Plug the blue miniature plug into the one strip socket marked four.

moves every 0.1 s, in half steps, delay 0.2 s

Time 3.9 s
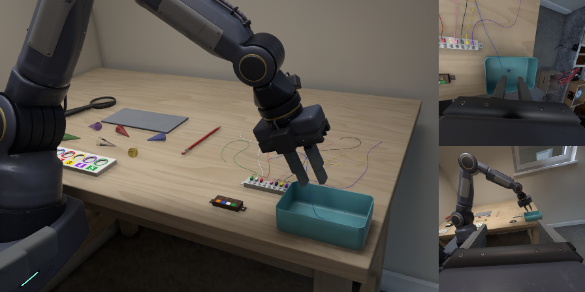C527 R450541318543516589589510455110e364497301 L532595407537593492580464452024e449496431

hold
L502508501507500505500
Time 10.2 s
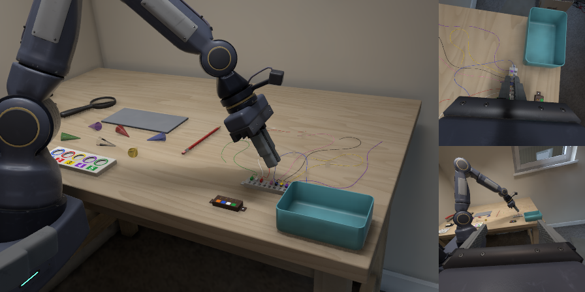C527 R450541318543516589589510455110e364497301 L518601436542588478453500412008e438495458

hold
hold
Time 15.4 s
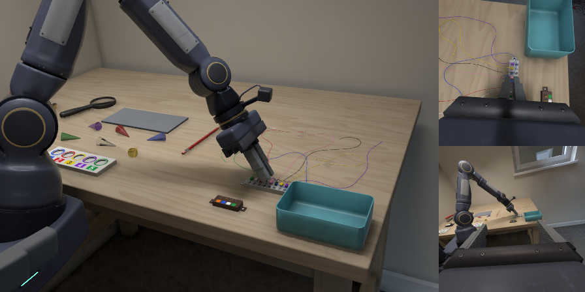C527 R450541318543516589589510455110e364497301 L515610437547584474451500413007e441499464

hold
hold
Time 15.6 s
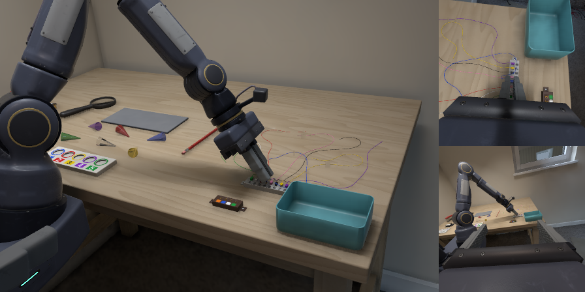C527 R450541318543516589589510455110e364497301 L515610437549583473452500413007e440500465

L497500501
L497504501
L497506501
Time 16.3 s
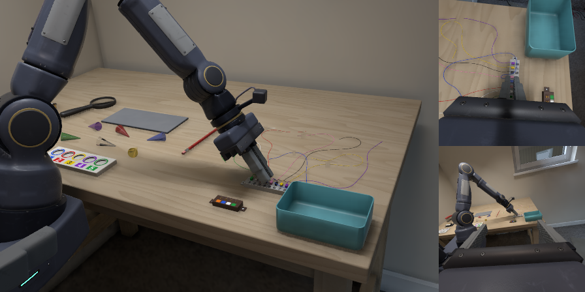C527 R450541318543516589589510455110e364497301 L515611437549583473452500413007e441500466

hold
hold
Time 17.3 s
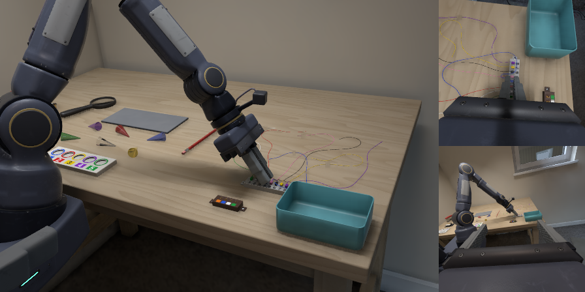C527 R450541318543516589589510455110e364497301 L515612437549583473452500413007e441501466

hold
hold
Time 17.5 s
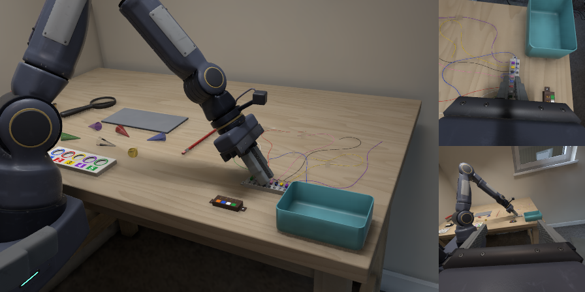C527 R450541318543516589589510455110e364497301 L515612437549583473452500413017e441501466

L497494501
L495486502
L492474503501500503503
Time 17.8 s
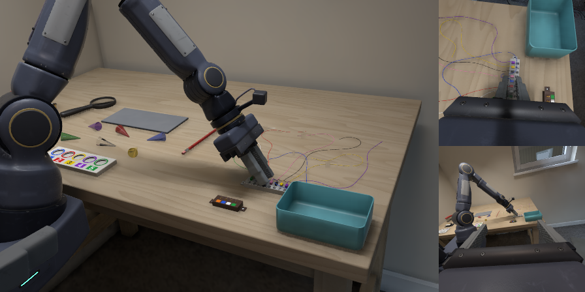C527 R450541318543516589589510455110e364497301 L515611438549583473452500413017e441500466

L487462505
L484448508502502505514
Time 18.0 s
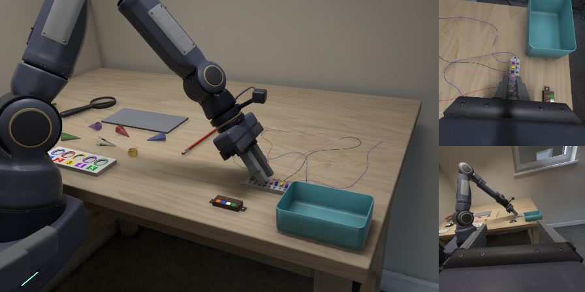C527 R450541318543516589589510455110e364497301 L515610438548583473452500412017e439498464

L478438511505502509500
L478434511506500511509
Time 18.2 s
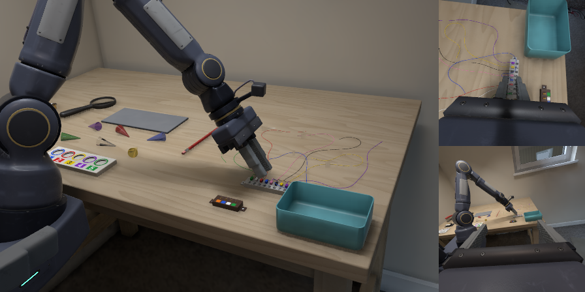C527 R450541318543516589589510455110e364497301 L513604439546585474451500413031e434495461

L478436512507498514500
L482448512506500511505
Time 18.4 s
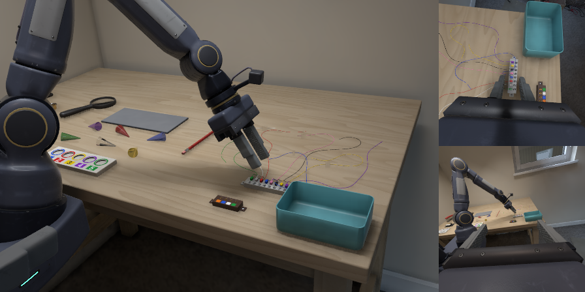C527 R450541318543516589589510455110e364497301 L511598440544586475451500413038e428491458

L486458507505500509500
L491474505
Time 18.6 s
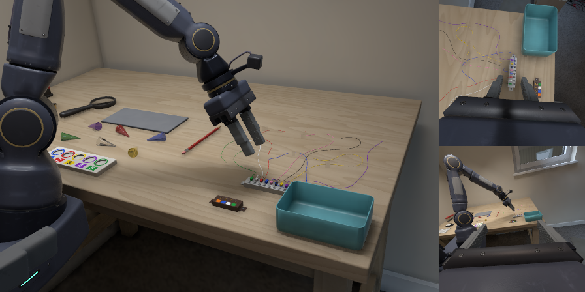C527 R450541318543516589589510455110e364497301 L509590441539589478451500413045e424490456

L495488502
hold
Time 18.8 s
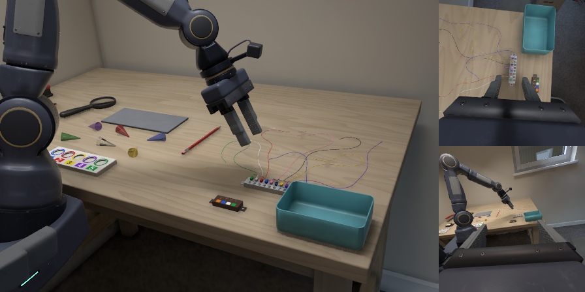C527 R450541318543516589589510455110e364497301 L508587442537591479451500413045e422489456

hold
hold
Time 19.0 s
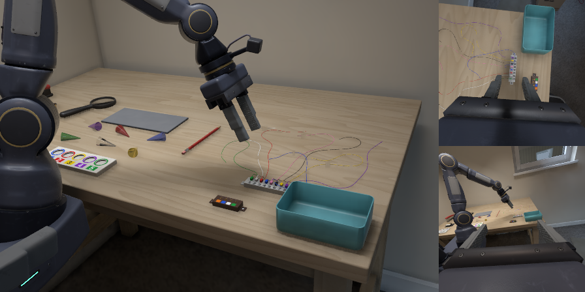C527 R450541318543516589589510455110e364497301 L508587442537591479451500413045e422489456

hold
L498500499
L499500497
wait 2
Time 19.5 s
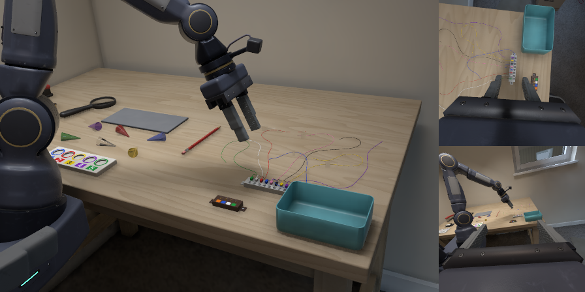C527 R450541318543516589589510455110e364497301 L508587442537591479451500413045e422489456

hold
hold
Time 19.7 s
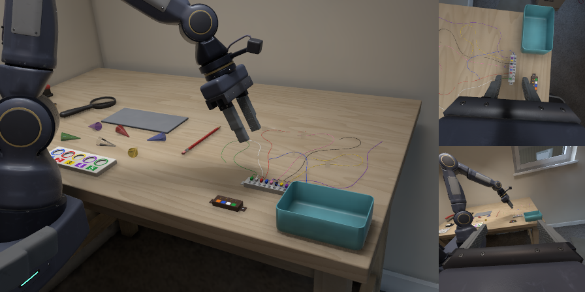C527 R450541318543516589589510455110e364497301 L508587441537591479451500413045e422489456

hold
hold
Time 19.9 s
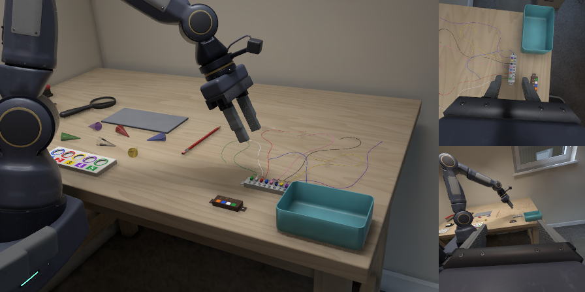C527 R450541318543516589589510455110e364497301 L508587441537591479451500413045e422489456

hold
hold
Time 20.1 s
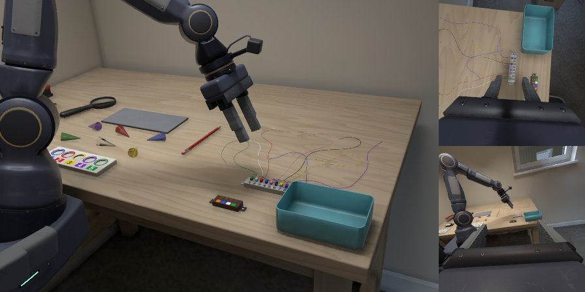C527 R450541318543516589589510455110e364497301 L508587441537591479451500413045e422489456

hold
hold
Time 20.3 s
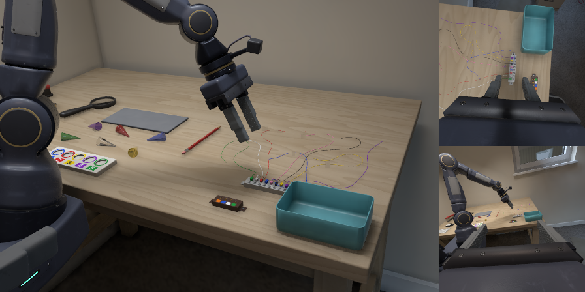C527 R450541318543516589589510455110e364497301 L508587441537591479451500413045e422489456

done
